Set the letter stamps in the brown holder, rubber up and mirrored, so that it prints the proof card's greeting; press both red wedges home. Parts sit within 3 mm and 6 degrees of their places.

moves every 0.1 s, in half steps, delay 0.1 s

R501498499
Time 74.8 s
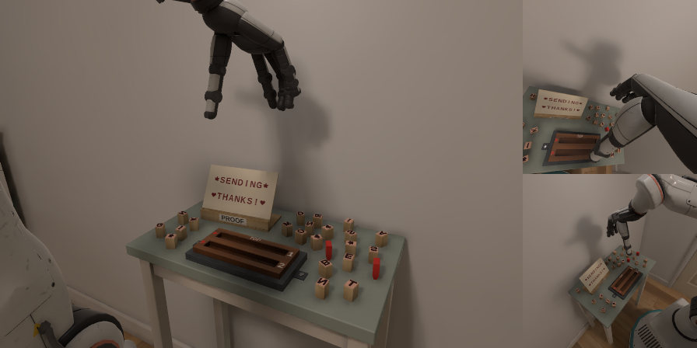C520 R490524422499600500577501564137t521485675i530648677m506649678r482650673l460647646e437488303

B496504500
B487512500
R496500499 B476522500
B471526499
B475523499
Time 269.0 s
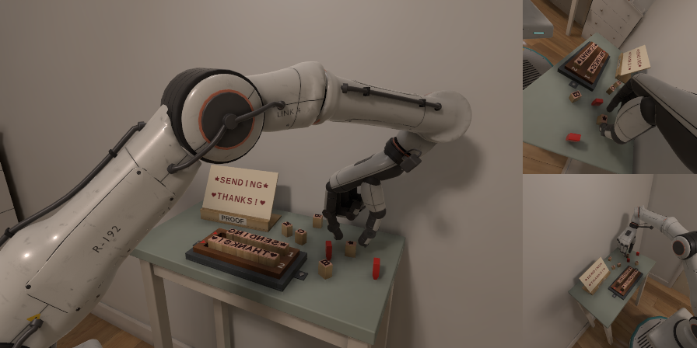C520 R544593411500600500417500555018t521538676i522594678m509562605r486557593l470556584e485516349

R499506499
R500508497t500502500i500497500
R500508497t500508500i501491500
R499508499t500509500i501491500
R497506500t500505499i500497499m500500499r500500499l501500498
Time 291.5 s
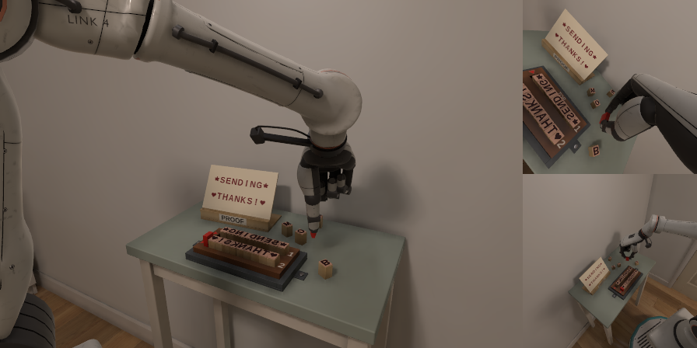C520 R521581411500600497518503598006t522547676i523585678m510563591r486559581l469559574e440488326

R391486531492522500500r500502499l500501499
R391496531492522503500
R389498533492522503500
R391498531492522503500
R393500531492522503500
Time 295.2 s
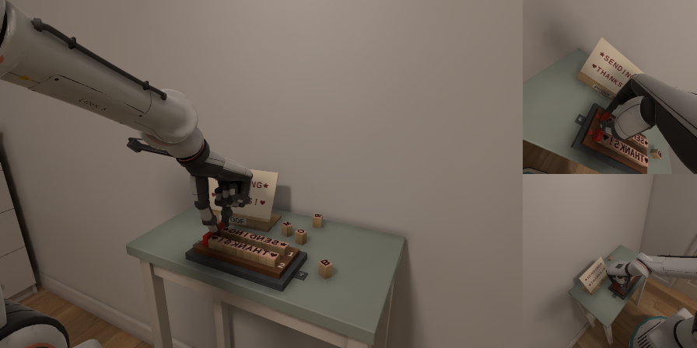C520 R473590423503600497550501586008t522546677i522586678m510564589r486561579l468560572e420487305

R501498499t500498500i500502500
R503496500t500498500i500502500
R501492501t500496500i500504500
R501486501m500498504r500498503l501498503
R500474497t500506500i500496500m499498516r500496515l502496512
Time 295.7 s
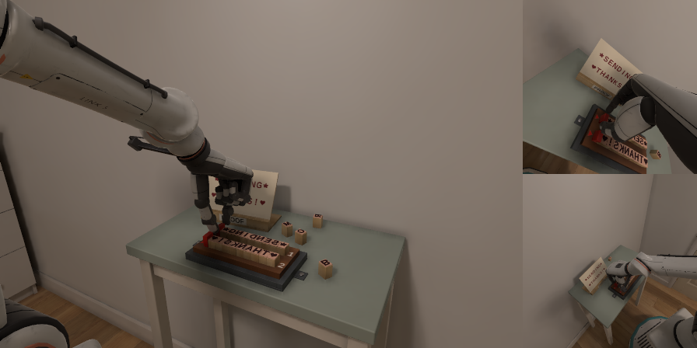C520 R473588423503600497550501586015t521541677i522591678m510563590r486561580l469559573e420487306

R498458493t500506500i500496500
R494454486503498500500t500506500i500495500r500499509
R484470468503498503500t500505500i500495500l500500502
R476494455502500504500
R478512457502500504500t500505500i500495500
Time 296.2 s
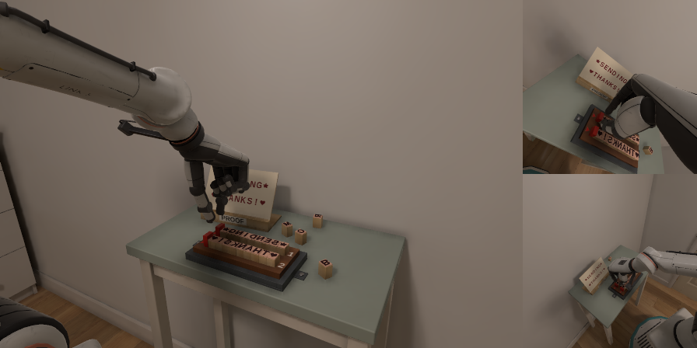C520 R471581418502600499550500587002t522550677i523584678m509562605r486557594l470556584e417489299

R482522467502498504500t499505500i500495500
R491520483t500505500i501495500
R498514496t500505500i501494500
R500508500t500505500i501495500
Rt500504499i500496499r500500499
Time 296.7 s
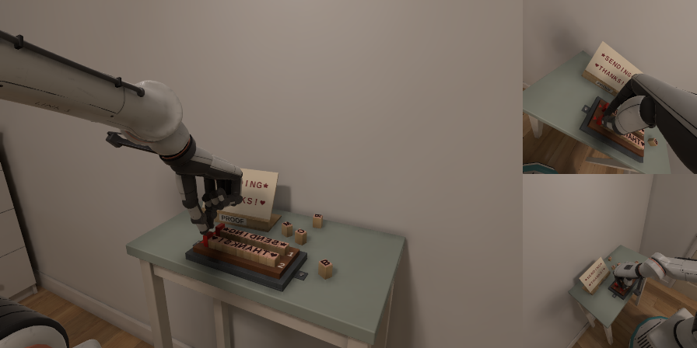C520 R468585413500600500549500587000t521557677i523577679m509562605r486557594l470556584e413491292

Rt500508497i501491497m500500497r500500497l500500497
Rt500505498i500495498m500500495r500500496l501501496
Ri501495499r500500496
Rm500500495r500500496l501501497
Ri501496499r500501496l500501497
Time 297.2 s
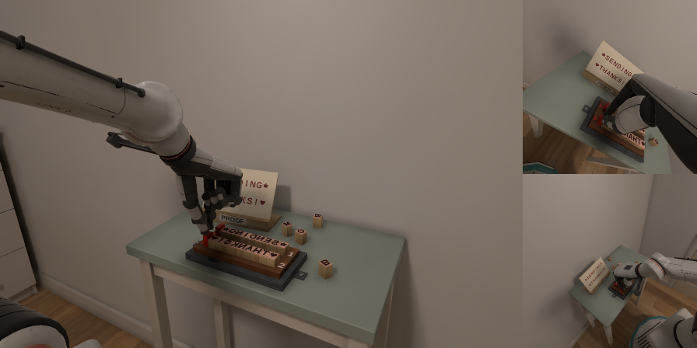C520 R467585413500600500549500587000t521558677i523575679m509562600r486557589l470556580e413491292

hold
Rt500504499m500500499
R503500500
hold
hold
hold
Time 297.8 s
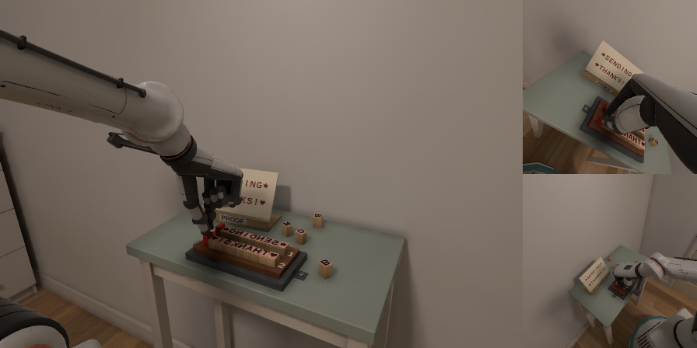C520 R468585413500600500549500587000t521557677i524575679m509562597r486558586l470557578e413491293

R499504499
R499510499
R501512499i500497499
R501512499t500503498
R500516497t501507498i501494498
R498524496t501509497i502492497
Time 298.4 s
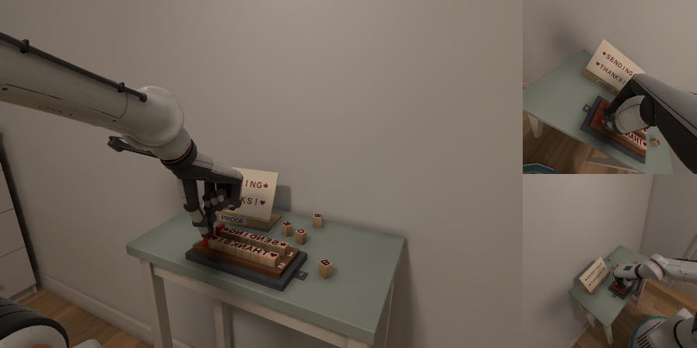C520 R468587413500600500549500587000t521557677i523575679m509562597r486558586l470557578e414491293

R498530496t501510497i502491497m500500499
R500536494499502501500t501511496i502489496r499501499l500500499
R498538493t501513496i501489496m500501498r499501498
Rt501515496i501487496m500501498l500500498
R498530496i502486495m500501498r500501498
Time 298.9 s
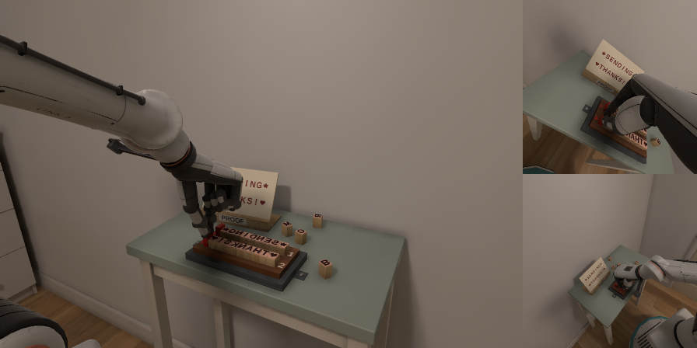C520 R468587413501600502550498587000t521557676i524574678m509562596r486559585l469558577e414491293

R500518494t502516495i503485494m500500498r500501498
R501508496t502517495i503484494m500500498r500501498l501501499
R501500499t502517494i503483493m500500498r500501498l501501498
R501498499t502518494i503481493m500501498r500501498
Rt502519493i503480492m500501498r500501498
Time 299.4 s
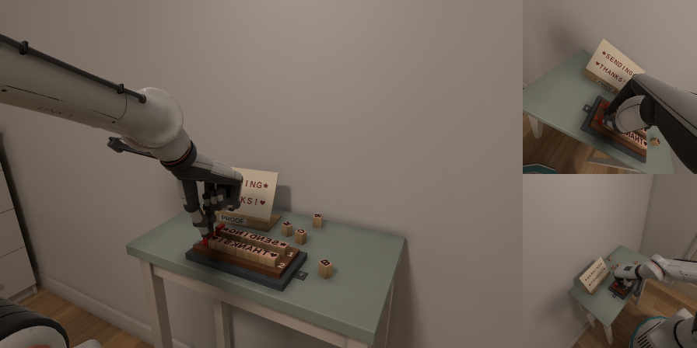C520 R468587413500600500550500587000t521559677i524575679m509563593r486560582l469558575e414491293

Rm500501498r500501498l500501499
Rl500501499
hold
Rt502512495i502487495m500499502r500499502l501499502
R501500499t501499498i500500498m500499506r500498506l502496505
Rt501490500i499509500m500496510r500497511l501497510
Rt501490501i499511500m500499511r500498506
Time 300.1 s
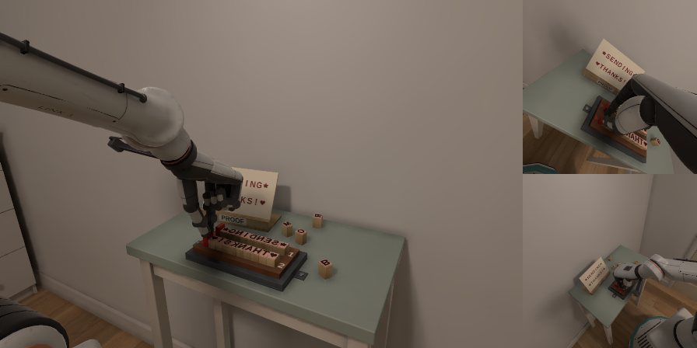C520 R468587413500600500550500587000t521558676i523576678m509563595r486559585l470556577e414491293

R500496497r500500503l500500505
R501494499m500500503r500500503l500500502
R500486500i500501500m500500502l500499502
R500478500t500505500i500498500r500499503
R503460503t500507500i500496500
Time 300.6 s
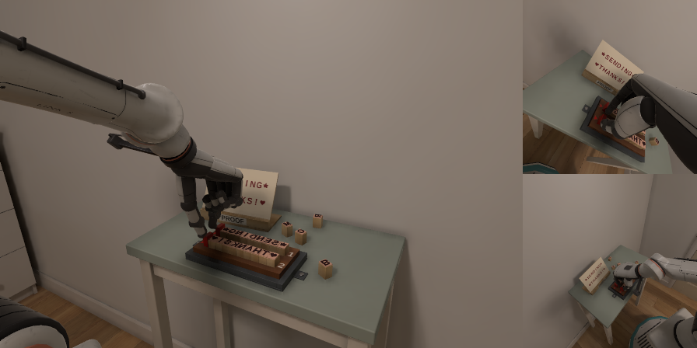C520 R468585413500600500550500587004t522548677i523586678m509562605r486558593l470555585e413491293

R507450507i500495500
R518466525t499506500i500495500
R527496542t499505500i500495500
R524526542i501495500
R516540529i500495500
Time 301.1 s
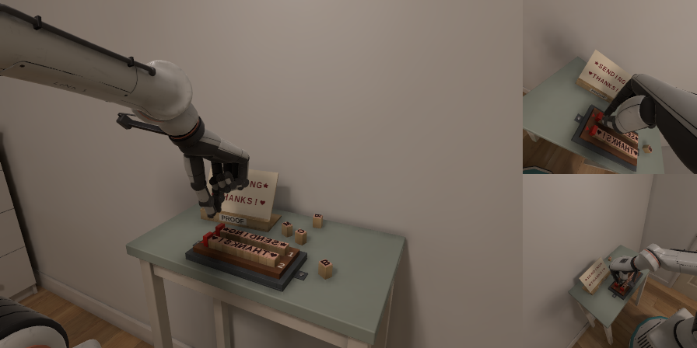C520 R472579420500600500550500587000t521558677i523578678m509562605r486557594l470555585e415490297

R509536514t501504499i501497499
R504522501t501510497i501491497m500500497r499501497l501501497
Rm500499495r500500496l501501496
R500502497t501505499i501495499m500500495r500500496l501501496
Rm500500495r500500496l501501496
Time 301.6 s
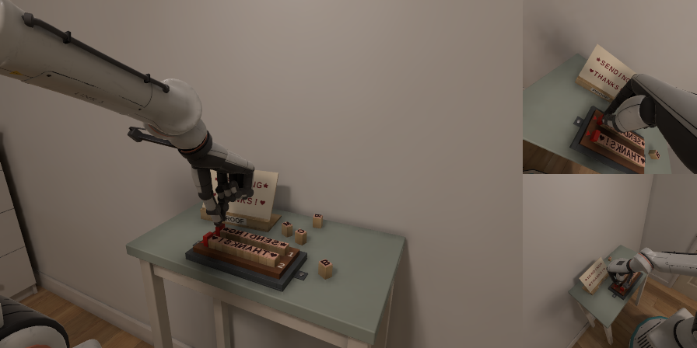C520 R473585423500600500550500587000t521560677i523576678m509562601r486557590l470556582e418488303

Rt501503499i501497499m500500496r500501496l500501497
Rt500502498m500500499r500501498l500500499
Rm500500502r500501501l500500501
Rt500504498i500496499m500500502
Rm500501500r499500500l501500500
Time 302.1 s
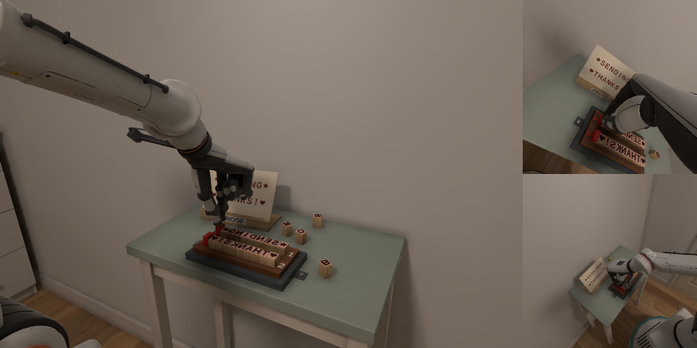C520 R473585423500600500550500587000t521558676i524576678m509562599r486558588l470557579e418488303

R501504499m500500498
R501510499r500500499l500500499
R500512500m500500499r500501499l500500499
R499512499
R500516497t501507498i501494498
R498524496t502516495i503487495m500500499r500500499l501500499
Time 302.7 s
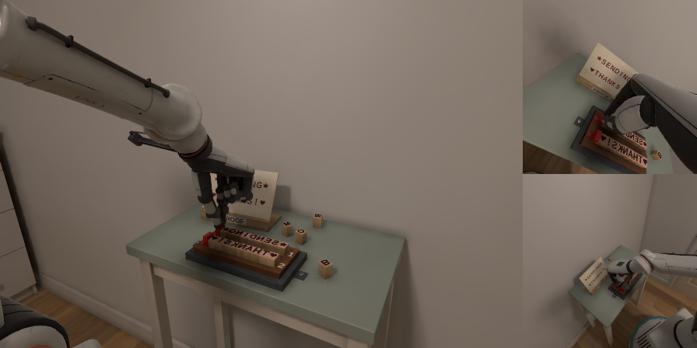C520 R473587423500600500550500587000t521558676i523576679m509562597r486559586l469557578e419488304

R498530496t502522493i503481493m500501496r500501497l501501497
R498536496m500500496r500501496
R497538494t502522493m500500496r500501496l500501497
Rm500501496r499501497l500501497
R500530494
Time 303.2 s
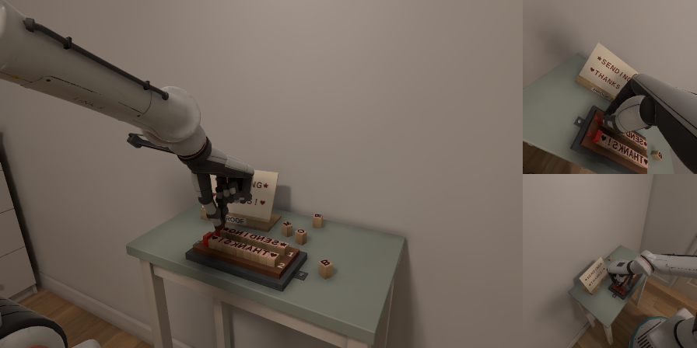C520 R473587423501600501550498587000t520559677i523575679m509563592r486560582l469558575e419488304

R500520497m500501498r499502498l500501498
R501508499
R501500499
R501498499i504481492
Rr500500499
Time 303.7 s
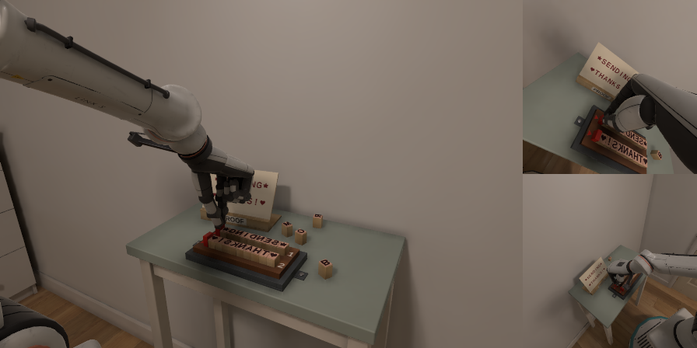C520 R473587423500600500550500587000t521560677i523575679m509564590r485561580l469559572e419488304

hold
hold
hold
R500502500t501513495i500487495m500499503r500499502l501499502
R500500500500498500500t500498498i498500498m500499508r500499506l501497507
Rt500489500i498509500m500496512r501495510l501498508
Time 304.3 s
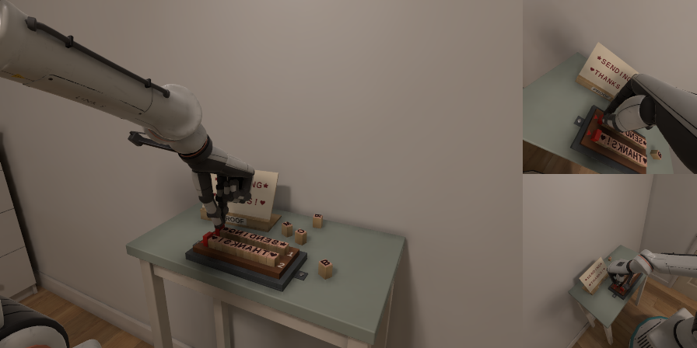C520 R473587423500600500549500587000t521559676i523576678m509563593r486560582l469558575e419488304

R501498499t501488500i499509500m500499511r500497510l501498509
R500494497t500491501m500500507
R500486497r500500503
R501474499t500498500i499502500r500500502l500500502
R504454496t500493500i499507500m500500501
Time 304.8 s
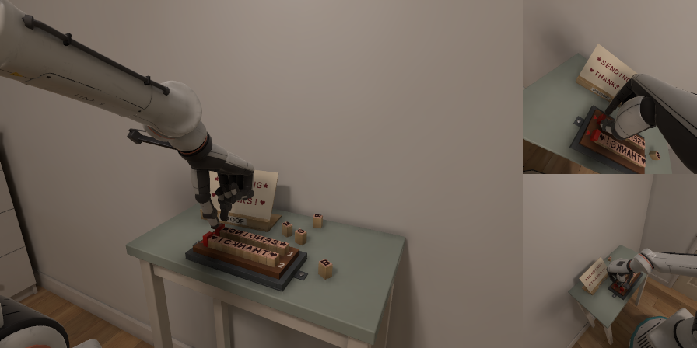C520 R473584423500600500549500587005t521548677i522585678m509562605r486557593l470556584e418488303

R510436490t500488500i499512500
R526434470t500484500i499516500l501500500
R545446446t500485500i499516500
R562466426i500510500
R573488415
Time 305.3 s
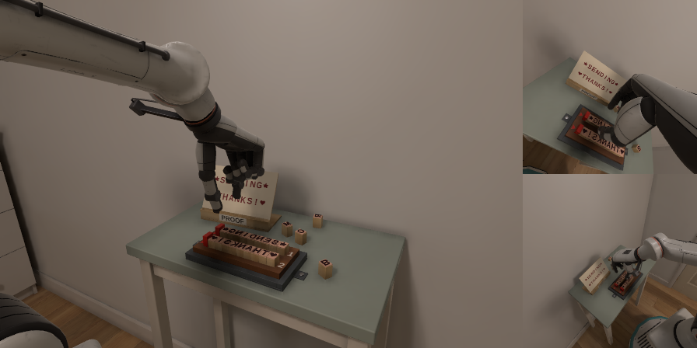C520 R480570414500600501549499587033t521529677i521604678m509562606r486557594l470556585e413490298

R577500410497502500500
R577500410
R577502410
R575502412
R570502417
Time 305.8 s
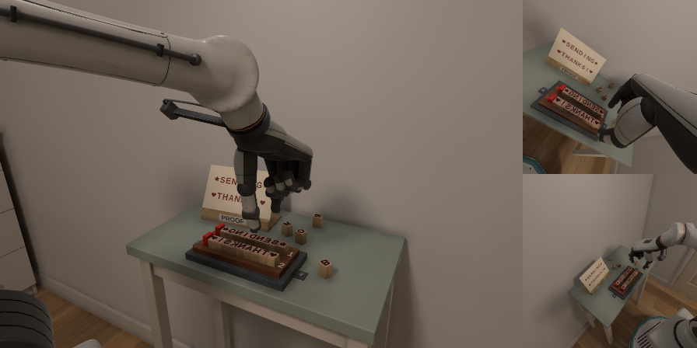C520 R501569391500600501549499587037t521526677i522607678m509562606r486557594l470556585e403491303

R560502428
R540504452
R522502474
R508500488
hold
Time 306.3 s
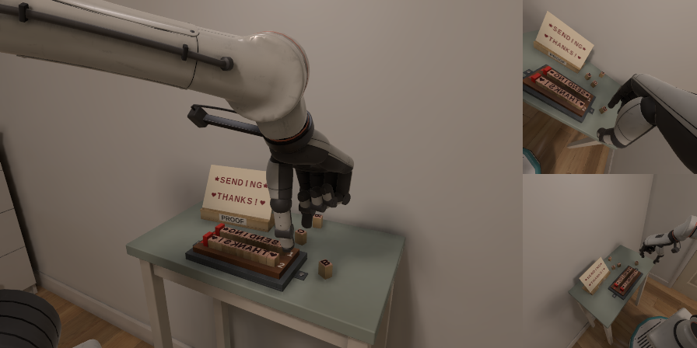C520 R513569377500600501549499587037t521526677i522607678m509562606r486557594l470556585e405489311

hold
hold
hold
hold
hold
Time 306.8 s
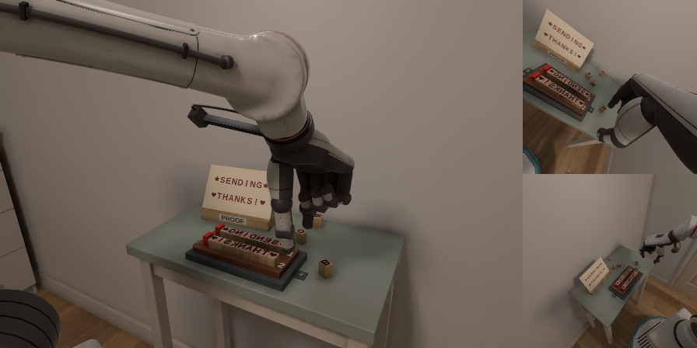C520 R513569377500600500549500587037t521526677i522607678m509562606r486557594l470556585e405489311

hold
hold
hold
hold
hold
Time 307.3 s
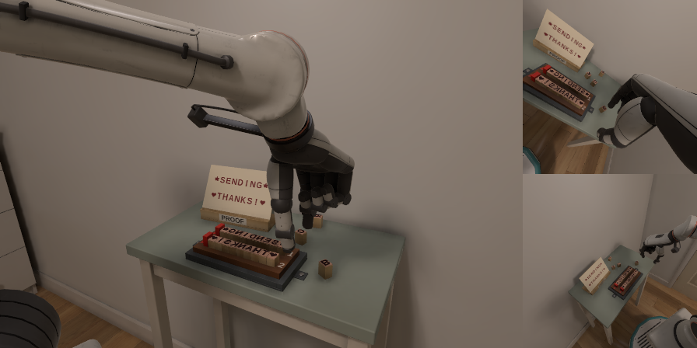C520 R513569377500600500549500587037t521526677i522607678m509562606r486557594l470556585e405489311

done
